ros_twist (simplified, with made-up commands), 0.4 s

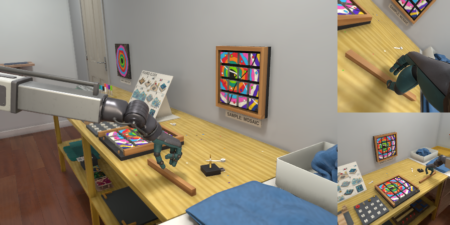R 812 -132 857, 0 0 -100, 95 33 0, 23, tips 15 29 122, 23 67 123, 6 67 123, -9 31 78, -19 33 70. Base. Camera 620 -1025 1289, 21 94 -26, 97 -23 -4

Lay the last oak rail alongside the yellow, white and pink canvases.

twist: {linear: {x: 0.000, y: 0.005, z: -0.046}, angular: {x: 0.00, y: 0.00, z: 0.00}}
gripper: {position: 0.023}
thumb: {thumb_x: 0.000, thumb_y: 0.000, thumb_z: 0.000}
index: {index_x: 0.000, index_y: 0.000, index_z: 0.000}
middle: {middle_x: 0.000, middle_y: 0.000, middle_z: 0.000}
ring: {ring_x: 0.000, ring_y: 0.000, ring_z: 0.000}
little: {little_x: 0.000, little_y: 0.000, little_z: 0.000}
cmd_vel: {linear: {x: 0.000, y: 0.000}, angular: {z: 0.000}}
